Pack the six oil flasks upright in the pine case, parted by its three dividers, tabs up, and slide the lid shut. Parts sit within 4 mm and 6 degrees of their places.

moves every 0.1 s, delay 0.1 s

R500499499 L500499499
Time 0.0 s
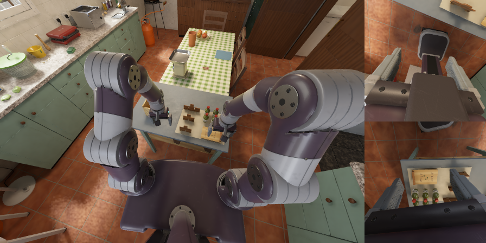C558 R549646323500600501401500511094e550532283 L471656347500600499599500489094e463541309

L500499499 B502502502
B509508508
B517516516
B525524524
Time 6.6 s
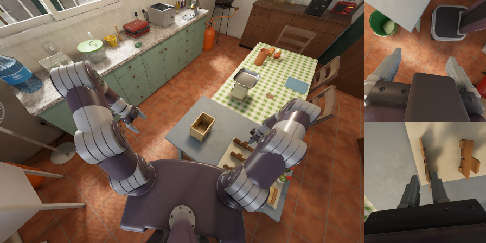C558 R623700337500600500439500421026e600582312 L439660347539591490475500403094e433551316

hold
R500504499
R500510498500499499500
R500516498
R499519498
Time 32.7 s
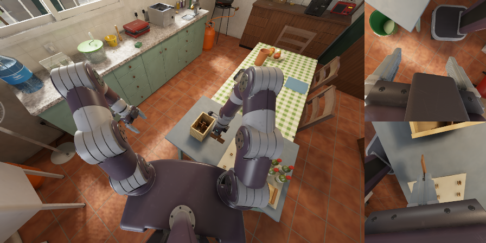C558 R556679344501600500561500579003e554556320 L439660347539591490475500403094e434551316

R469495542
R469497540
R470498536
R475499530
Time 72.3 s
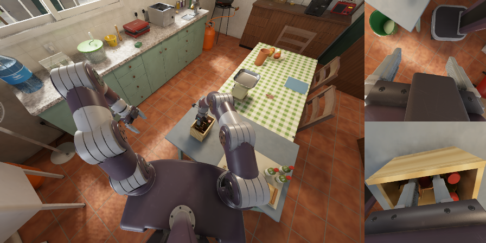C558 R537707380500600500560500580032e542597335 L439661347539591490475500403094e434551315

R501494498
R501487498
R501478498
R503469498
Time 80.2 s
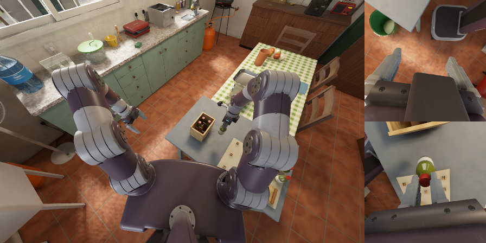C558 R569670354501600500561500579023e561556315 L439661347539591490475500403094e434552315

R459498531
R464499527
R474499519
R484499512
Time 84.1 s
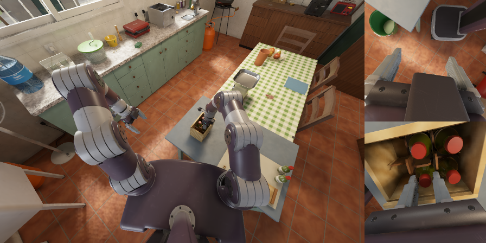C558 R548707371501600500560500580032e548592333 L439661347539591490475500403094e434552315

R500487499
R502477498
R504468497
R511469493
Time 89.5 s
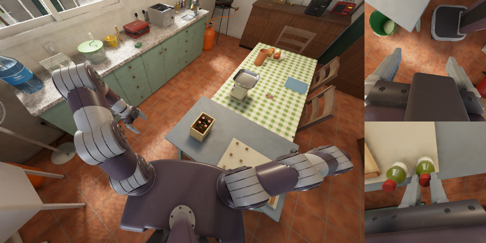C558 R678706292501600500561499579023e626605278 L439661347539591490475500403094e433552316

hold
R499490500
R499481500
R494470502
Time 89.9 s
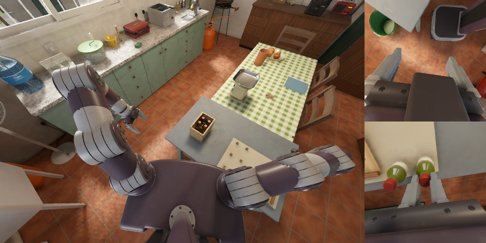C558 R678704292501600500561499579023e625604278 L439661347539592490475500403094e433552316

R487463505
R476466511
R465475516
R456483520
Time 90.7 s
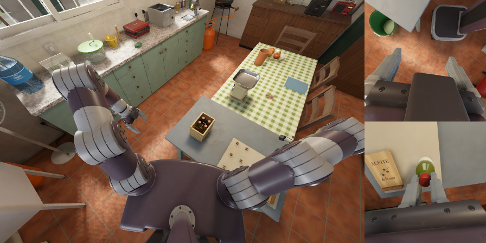C558 R651686306502600500561498579023e613574287 L439661347539592490475500403094e433552316

R450489523
R450489524499499501500
R451490524
R451490524
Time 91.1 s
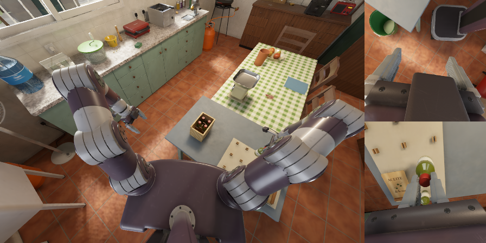C558 R630682317502600500560499580023e602566295 L439661347539592490475500403094e433552316

R451489523
R451490523
R450490523
R451490524
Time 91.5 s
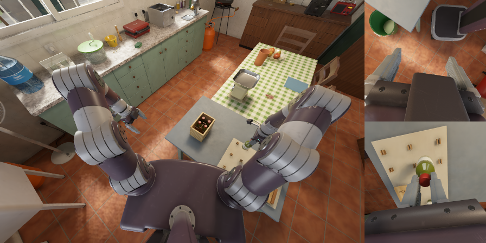C558 R609678328502600499561499580023e589560302 L439661347539591490475500403094e434552316

R451490524
R451490524
R451490523
R451491523
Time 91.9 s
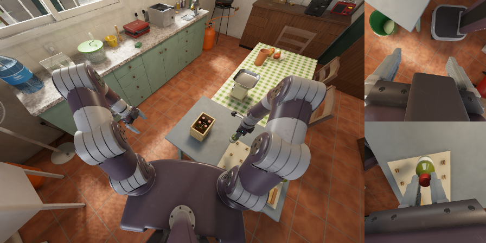C558 R587674339502600500561499580023e574556307 L439661347539591490475500403094e434552316

R451492524
R451493524
R451494525
R451495524
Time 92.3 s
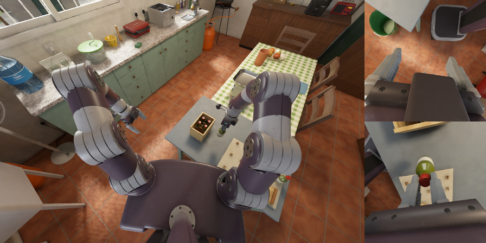C558 R566671349501600499560500580023e561555312 L439661347539591490475500403094e434552316

R451496524
R451497525
R451498525
R454499522
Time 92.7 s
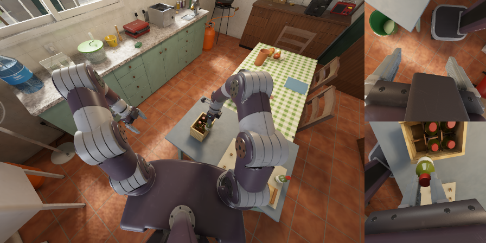C558 R545670361501600499561500580023e548558317 L439661347539591490475500403094e434552315

R460499520
R472499514
R483499508
R492499503
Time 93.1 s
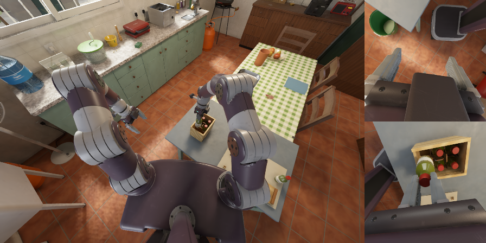C558 R530670368501600500560500580023e539563320 L440661347539591490475500403094e434552315

hold
hold
hold
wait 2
R502499499
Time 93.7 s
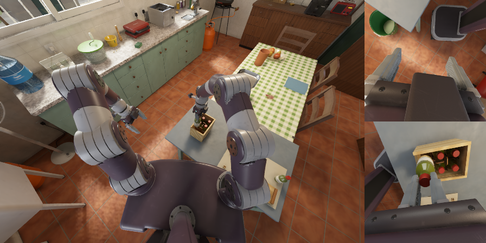C558 R528670369501600500560500580023e538563321 L439661347539591490475500403094e434552315

hold
R502499499
hold
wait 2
R501506499
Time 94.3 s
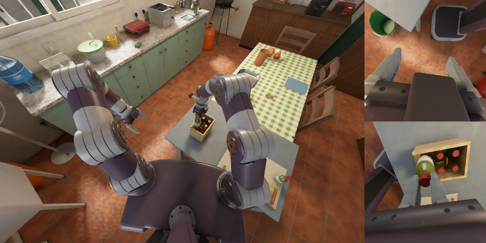C558 R529670369501600500560500580023e538564321 L439661347539591490475500403094e434552315

R501515499
R501523499
R501528499
R501531498
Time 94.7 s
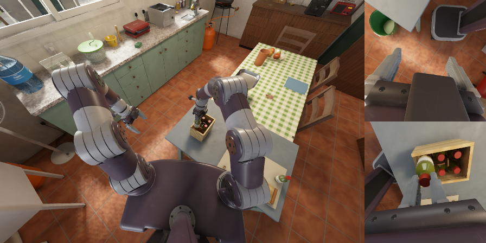C558 R529676369501600500560500580023e538568323 L439661347539591490475500403094e434552315

R501531498
R501530498
R501530498
R501530499
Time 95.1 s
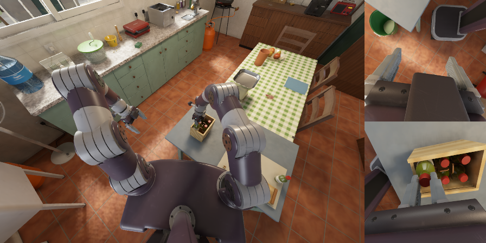C558 R529691369501600500560500580023e537578328 L439661347539591490475500403094e434552315

R501529499
R501524498
R501517498
R501510499
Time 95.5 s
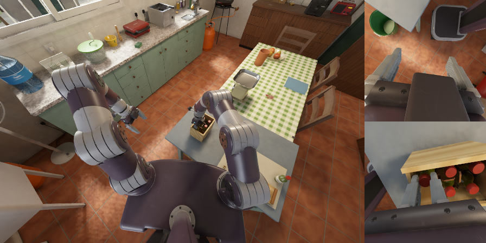C558 R529704369501600500560500580023e536589331 L439661347539591490475500403094e434552315

R501506499
R501503499
hold
R500500498500501500500
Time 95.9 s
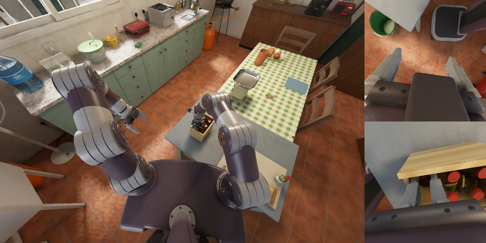C558 R529707369501600500560500580023e536592332 L439661347539591490475500403094e434552315

hold
hold
R501499499500500500500
hold
hold
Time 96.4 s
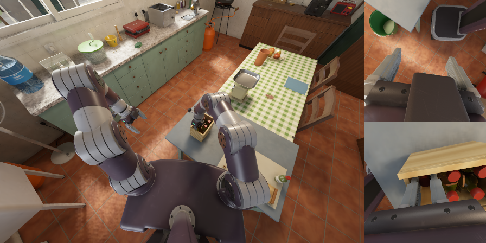C558 R529707369501600500561500579023e536592331 L439661347539591490475500403094e434552315

hold
R501499499500500500510
R501499499500500500506
hold
hold
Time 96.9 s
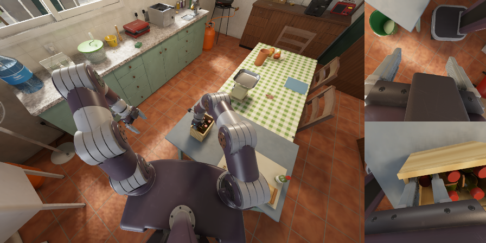C558 R529707369501600500561500579029e536592332 L439661347539591490475500403094e434552315

hold
R500493499
R501485499
R503474497
R506467495
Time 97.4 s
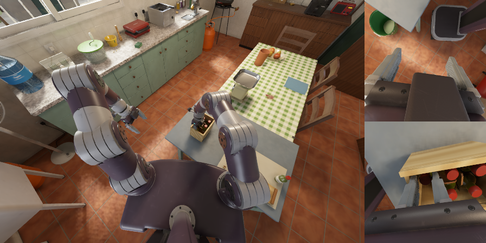C558 R529704369501600500561499579029e536589331 L439661347539591490475500403094e434552315

R514472490
R524482484500500500513
R535491477
R543497472
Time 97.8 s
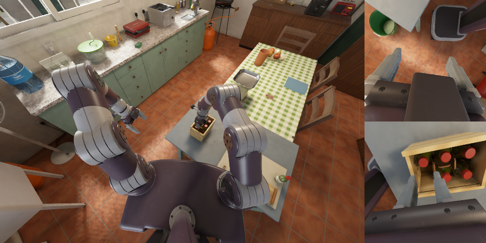C558 R535693365501600500561499579042e540578327 L440661347539591490475500403094e434552315

R547500469499500500500
R547500468
R547500468
R547500468
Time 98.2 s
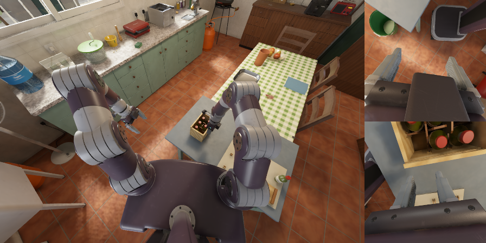C558 R554693352500600500561500579042e553572324 L439661347539591490475500403094e434552315

R548500468
R548500468
R547500468500500500500
R547500468
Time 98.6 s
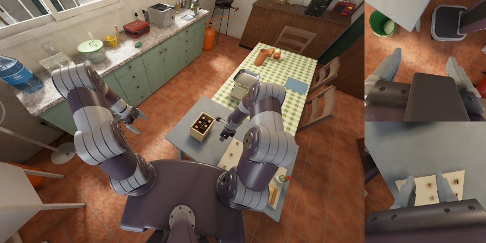C558 R574693339500600500561500579042e568570318 L439661347539591490475500403094e434552316

R547500469
R547500468
R547500468
R548500469
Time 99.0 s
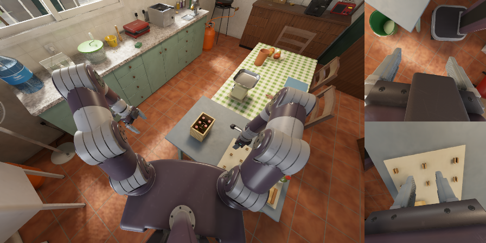C558 R594693325500600500561500579042e585569310 L439661347539591490475500403094e434552316

R548500469
R548500468
R548500468
R547500468
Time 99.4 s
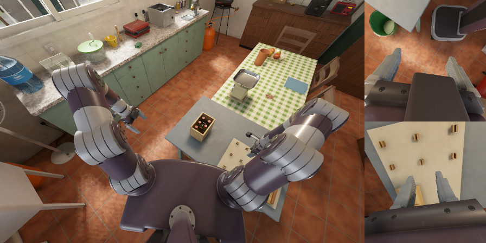C558 R615693312500600500561500579042e599570298 L439661347539591490475500403094e433552316

R547500469500500498500
R547500468
R548500468
R548500468
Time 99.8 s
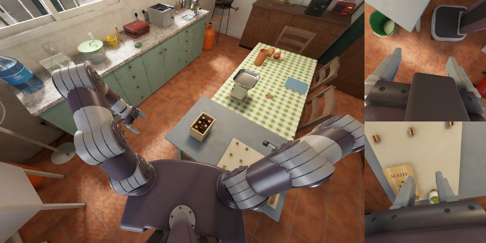C558 R635694298501600501561499579042e610573286 L439661347539591490475500403094e433552316

R547500468
R547501469
R543505471
R537510475
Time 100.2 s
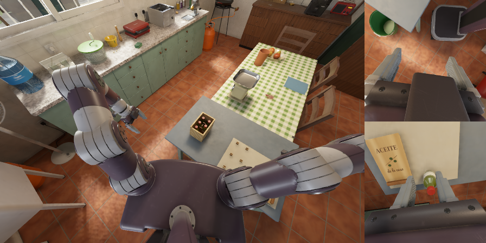C558 R656694284500600501561499579042e618579275 L439661347539591490475500403094e433552316

R525513483
R512514491
R504509497
R501503499
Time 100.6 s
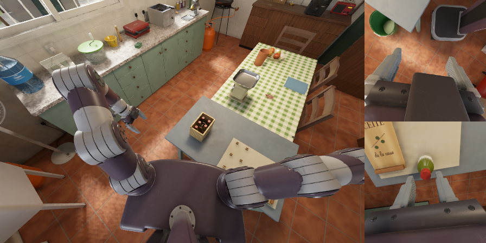C558 R667700277501600500561500579042e623589270 L439661347539591490475500403094e433552316

hold
hold
hold
hold
R498499500
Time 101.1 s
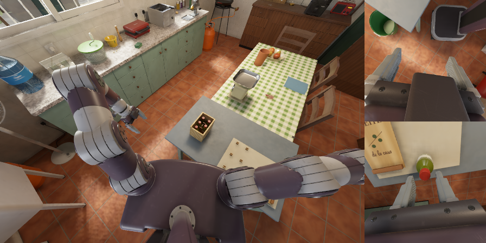C558 R667701277501600500561499579042e623590270 L439661347539591490475500403094e433552316

hold
hold
R499498499
hold
hold
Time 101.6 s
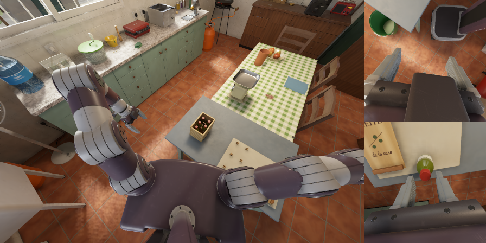C558 R667701277501600500561499579042e623589270 L439661347539591490475500403094e433552316

R499506500
R499512500
R498512499
R499508499
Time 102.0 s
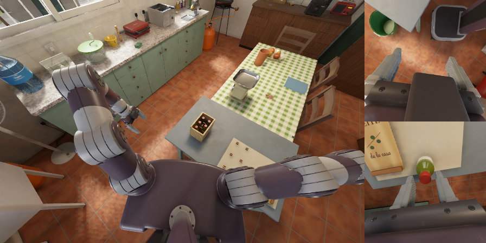C558 R667704277501600500561499579042e624592270 L439661347539591490475500403094e433552316

hold
hold
R499499499500500500460
R499499499500500500460
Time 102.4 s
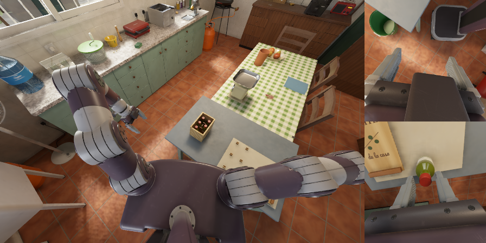C558 R667706277501600500561499579041e624594270 L439661347539591490475500403094e433552316

R499499500500500500473
hold
hold
hold
R499491499
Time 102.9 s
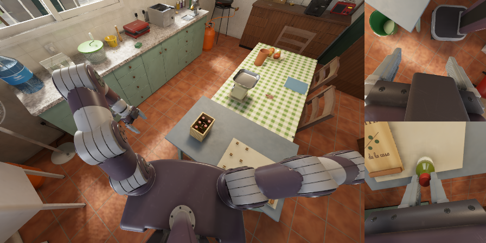C558 R667706277501600500561500579023e624594270 L439661347539591490475500403094e433552316

R498481500
R495470502
R489464506
R478466513
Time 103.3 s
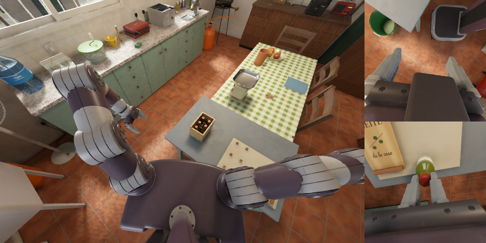C558 R666699277501600500561499579023e622587270 L439661347539592490475500403094e433552316

R468474519
R461482524
R456487527
R454488528
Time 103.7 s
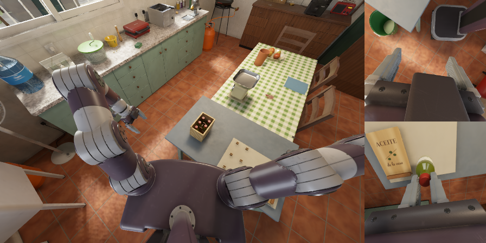C558 R654688286502600500561499579023e615573276 L439661347539592490475500403094e433552316

R454488528
R454488528
R454488528
R454488527
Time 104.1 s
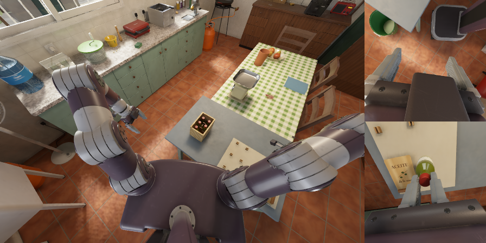C558 R634683298502600500561499579023e605564285 L439661347539592490475500403094e433552316

R455489527
R455489528
R455488528
R455488528
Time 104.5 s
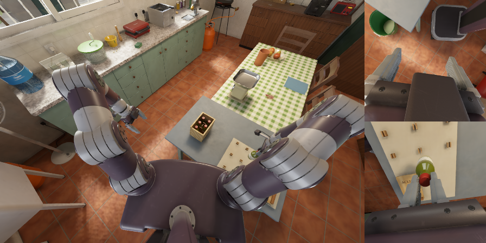C558 R615679311502600500561499579023e592558293 L439661347539592490475500403094e433552316

R455489528
R455489528
R454489528
R455490528
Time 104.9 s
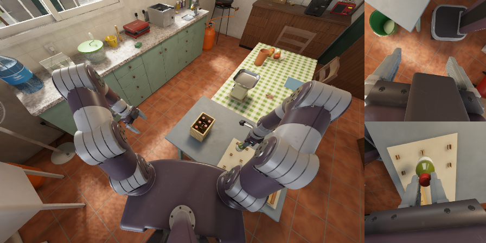C558 R596674324502600500561499579023e579554300 L439661347539591490475500403094e434552316

R455492528
R455493529
R455493529
R454495529
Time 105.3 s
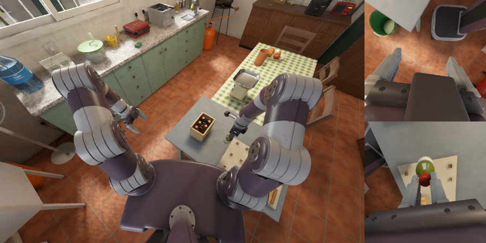C558 R576671337502600500561499579023e565552306 L439661347539591490475500403094e434552316

R454496528
R455497529
R455498529
R458499527
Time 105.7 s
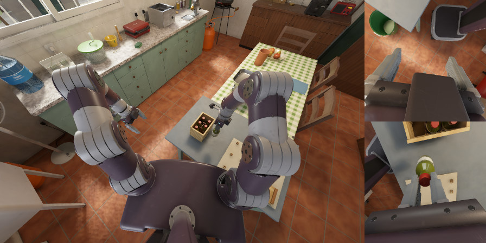C558 R556669349501600500561499579023e553554312 L439661347539591490475500403094e434552316

R463499523
R473499516
R484499509
R493499504
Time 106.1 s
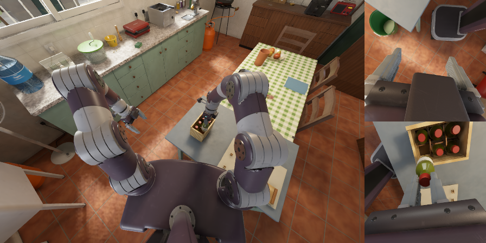C558 R541669359501600500561499579023e545558316 L440661347539591490475500403094e434552315

hold
hold
hold
hold
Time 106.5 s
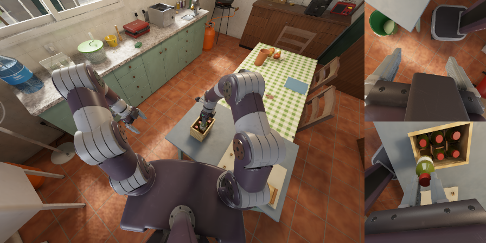C558 R539669361501600500561499579023e544559317 L439661347539591490475500403094e434552315

hold
R502499499
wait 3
R502506498
R502515498
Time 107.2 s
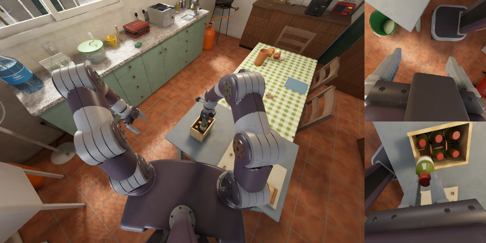C558 R539669361501600500561499579023e544559317 L439661347539591490475500403094e434552315

R502523498
R501528499
R501531499500500501500
R501531498
